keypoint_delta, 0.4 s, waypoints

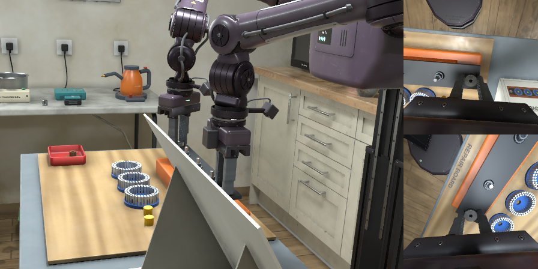R -42 337 1235, 0 100 0, -59 0 -81, 27. L 60 337 932, -1 100 0, 31 0 -95, 27. Base. Camera 435, 1 25 97, 100 -5 0

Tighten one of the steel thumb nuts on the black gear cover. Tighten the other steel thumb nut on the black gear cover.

R501500501509499464490499535 L500500500465500514535500488 B500500500
